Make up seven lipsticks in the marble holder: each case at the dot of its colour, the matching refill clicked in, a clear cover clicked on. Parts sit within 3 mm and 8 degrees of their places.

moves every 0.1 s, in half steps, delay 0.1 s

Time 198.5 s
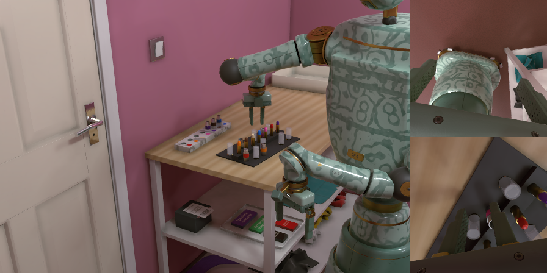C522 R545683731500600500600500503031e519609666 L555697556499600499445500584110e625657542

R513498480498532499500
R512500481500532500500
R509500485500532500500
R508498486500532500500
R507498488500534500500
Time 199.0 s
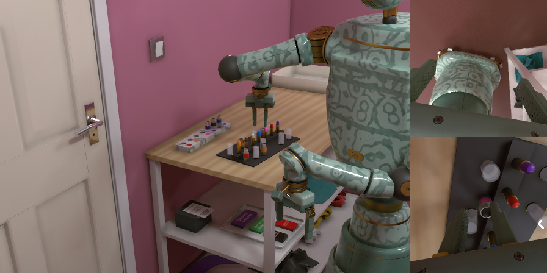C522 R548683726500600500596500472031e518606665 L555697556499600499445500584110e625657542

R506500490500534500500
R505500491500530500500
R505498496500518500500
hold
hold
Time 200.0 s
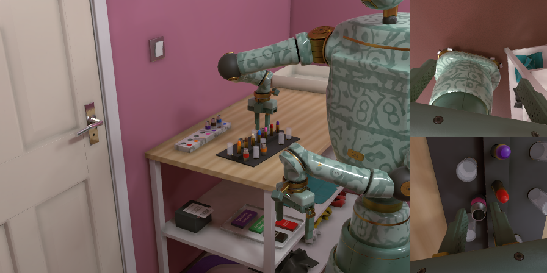C522 R550689724500600500585500448031e517605666 L555697556499600500445500584110e625657542

R500522500
hold
hold
R502498501501500498469
hold
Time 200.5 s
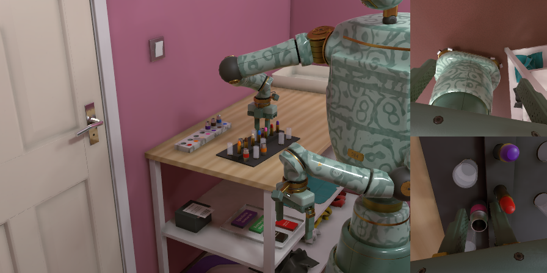C522 R550693724500600500585500448031e518608666 L555697556499600499445500584110e625657542

hold
hold
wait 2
R500464500
R498430499
R488416500e488458485
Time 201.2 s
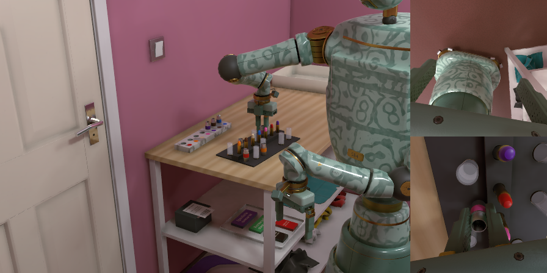C522 R550688724500600501585500448020e518606666 L555697556499600499445500584110e625657542

R474420505
R443452512
R417488520
R405512521
R403520520
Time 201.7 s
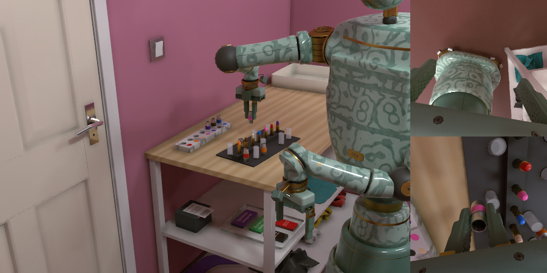C522 R536675727501600500585499448020e515597662 L555697556499600499445500584110e625657542

R405522521
R405522521
R405522521
R404520523
R404520523
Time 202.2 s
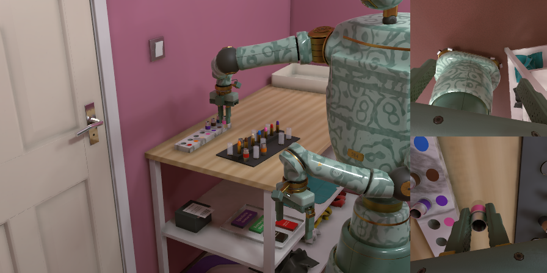C522 R510682732501600500585499448020e516600665 L555697556499600500445500584110e625657542

R406520522
R420518519
R438512513
R464506508
hold
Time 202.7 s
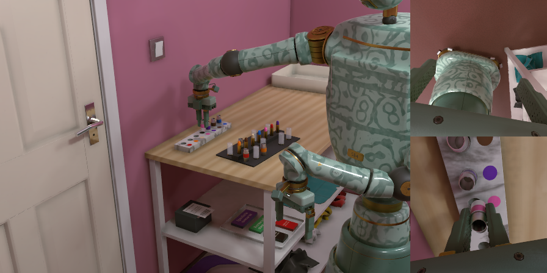C522 R488686737501600500585499448020e521605677 L555697556499600500445500584110e625657542

hold
hold
hold
R502504501
R502508501
R502510501
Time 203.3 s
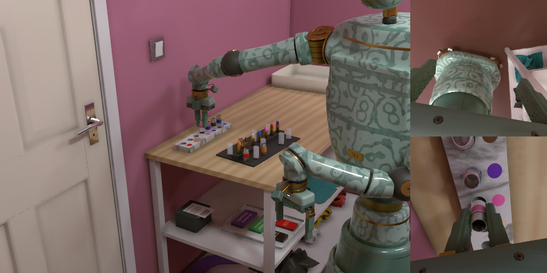C522 R488687737500600500585500448020e521606679 L555697556499600499445500584110e625657542

R502510501
R500510500
R500510500
R502510501
R502510501
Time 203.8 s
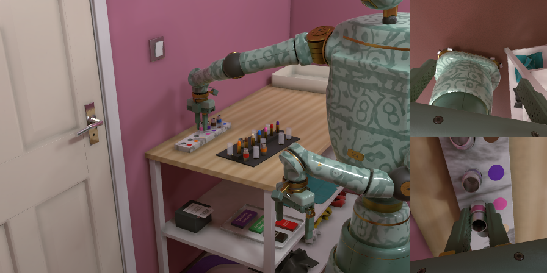C522 R488690737500600500585500448020e523608680 L555697556499600499445500584110e625657542

R500510500
R500508500
hold
hold
R501500498500500500511
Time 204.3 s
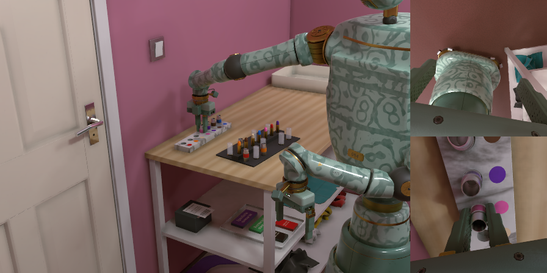C522 R488692737500600500585500448020e524609681 L555697555499600500445500584110e625657542

R501498498
R500496500
R502488501
R503458499
R502430497
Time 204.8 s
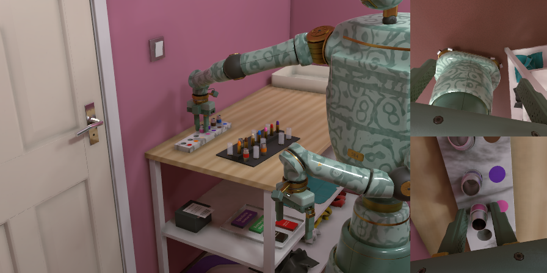C522 R488691737500600500585500448031e523609680 L555697556499600499445500584110e625657542

R511412490500496500500
R528416482498492499500
R552452462498490499500
R570494444499488497500
R574516430501488498500
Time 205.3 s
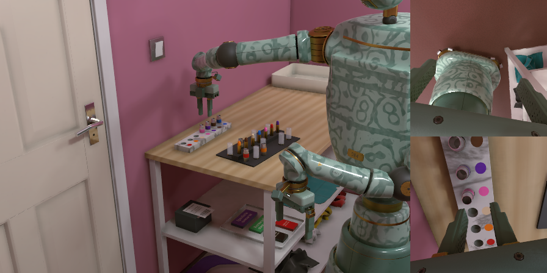C522 R494673733499600500588501452031e516596668 L555697556499600499445500584110e625657542

R572524425500488500500
R572526425498488499500
R571524424499490497500
R569524423499490497500
R568524424499488497500
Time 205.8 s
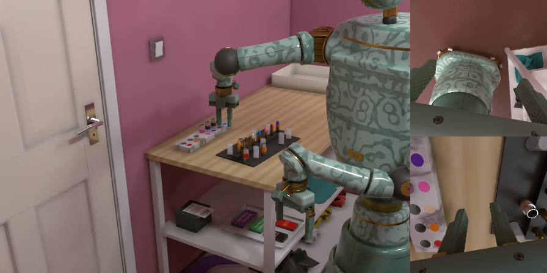C522 R513678714499600501592501461031e515597646 L555697556499600499445500584110e625657542

R560522433498488499500
R548518449498490499500
R528510473
hold
hold
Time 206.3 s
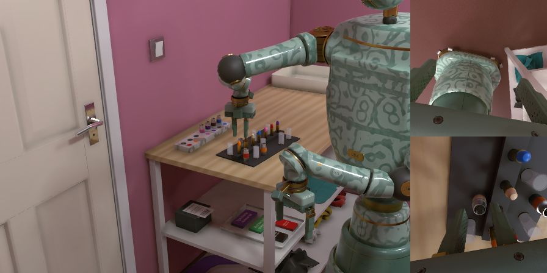C522 R526683699500600500595500470031e517599633 L555697556499600499445500584110e625657542

R500500500
R500504500
R500520500
R498538499
R498544499
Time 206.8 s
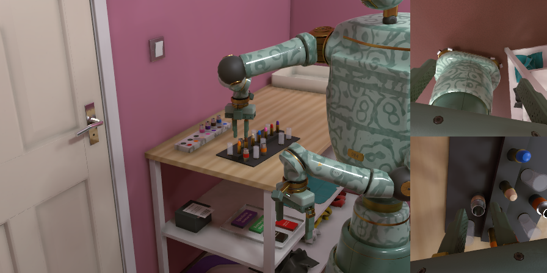C522 R526685699500600500595500470031e517600634 L555697555499600500445500584110e625657542

R500538500
R502520501
R502506501
hold
R501500498500498500469
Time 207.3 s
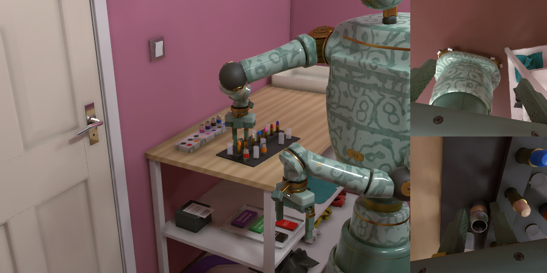C522 R526693699500600500595500470031e518605635 L555697556499600499445500584110e625657542

hold
R500498500500500500500
hold
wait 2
R502464501
R499430502
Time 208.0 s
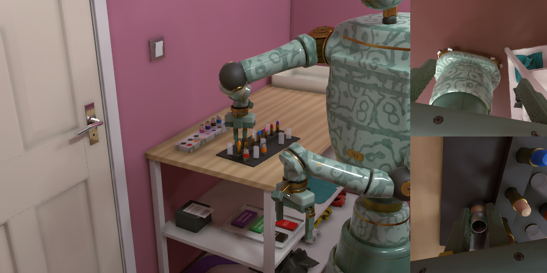C522 R526693699500600500595500470020e518605635 L555697556499600499445500584110e625657542

R490420505
R475432518
R450466535
R427502549
R419518556
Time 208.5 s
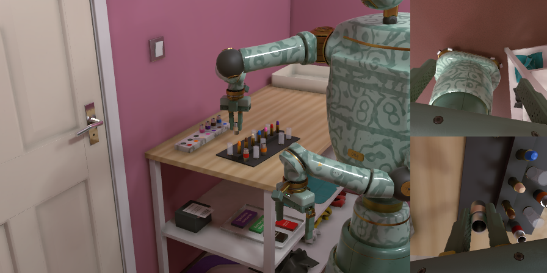C522 R520677703500600500595500470020e516594636 L555697555499600500445500584110e625657542

R419520556
R419520556
R419522556
R418522557
R420520554
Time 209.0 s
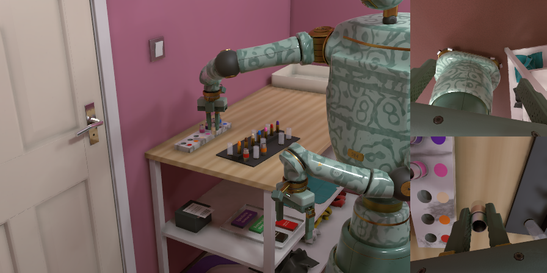C522 R498682717501600499595499470020e515600654 L555697556499600500445500584110e625657542

R431516547
R446512537
R470506522
hold
hold
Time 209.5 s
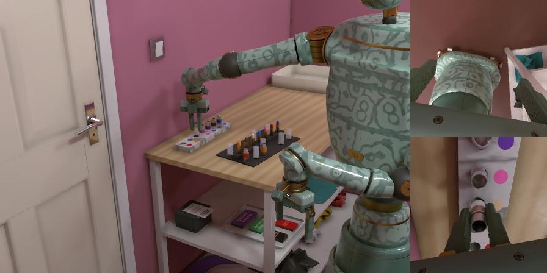C522 R482687728501600499595499470020e519606672 L555697556499600499445500584110e625657542

hold
hold
hold
R501502498
R501506498
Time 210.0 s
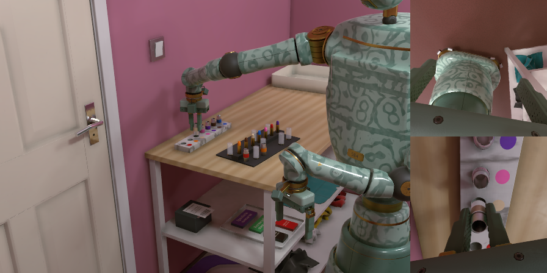C522 R482687728500600500595500470020e519606672 L555697556499600499445500584110e625657542

R500510500
R500510500
R500510500502500501500
R500510500
R500510500
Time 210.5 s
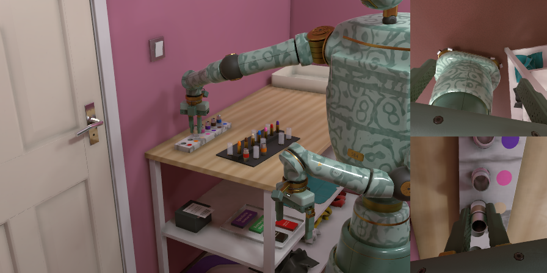C522 R482690728500600500595500470020e520607673 L555697556499600499445500584110e625657542

R500510500
R500510500
R502508501
R502504501
R500502500
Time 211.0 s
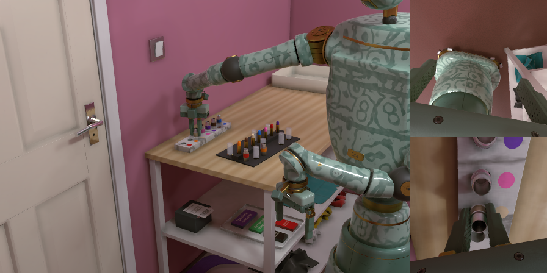C522 R482692728500600500595500470020e521609674 L555697556499600500445500584110e625657542

hold
hold
R500500500500500500511
R500498500
R500496500
R501486498
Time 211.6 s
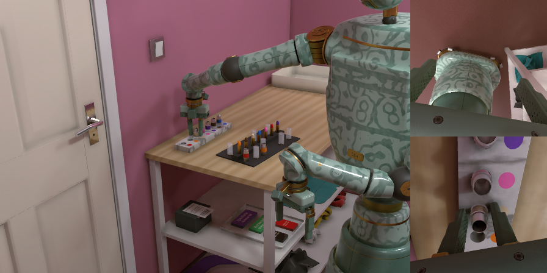C522 R482692728500600500595500470031e521610674 L555697556499600499445500584110e625657542

R501458498
R504428498
R514410492
R529412480
R554444463
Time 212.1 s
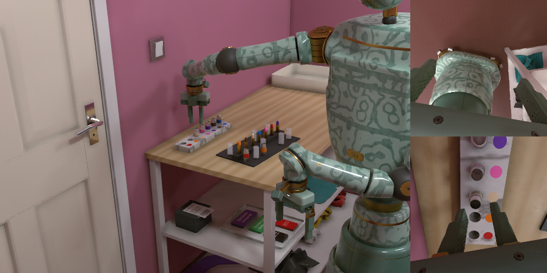C522 R484676727499600500595501470031e517600668 L555697556499600499445500584110e625657542

R577482447
R589502440499500497500
R592508439
R592510439
R592508439
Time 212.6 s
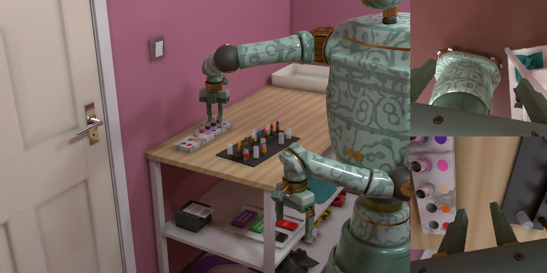C522 R504672713499600501595501470031e514593647 L555697556499600499445500584110e625657542

R592508442
R593508440
R592508439
R592510439
R590518442
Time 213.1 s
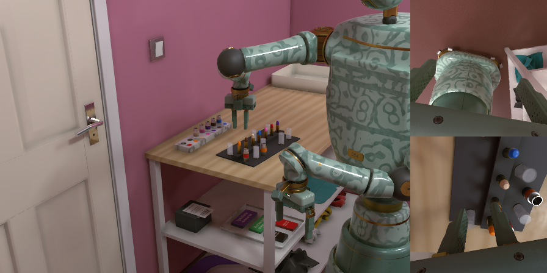C522 R528675697499600501595501470031e517593631 L555697556499600499445500584110e625657542

R586528445
R569536456
R549536469498500499500
R527524484
R510508495
